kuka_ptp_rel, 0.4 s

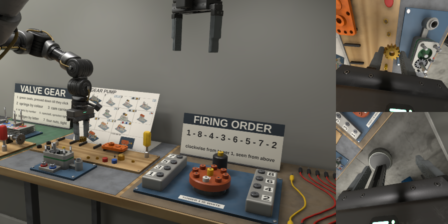R joints -30 147 39 90 -82 46 128, 499 -389 486, 0 0 -100, 0 -100 0, 110. L joints 93 37 -115 105 -67 -4 88, 494 278 102, 1 0 -100, -93 -36 -1, 39. Torso joints 864. Camera 36 -891 484, 60 77 -22, 79 -61 3

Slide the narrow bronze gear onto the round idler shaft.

R: PTP_REL {A1 -0.05, A2 -0.09, A3 -0.01, A4 0.04, A5 0.06, A6 -0.08, A7 0.02}
L: PTP_REL {A1 -0.66, A2 -0.42, A3 1.45, A4 16.59, A5 -3.19, A6 -6.35, A7 22.49}
L: GRIP(28.8)
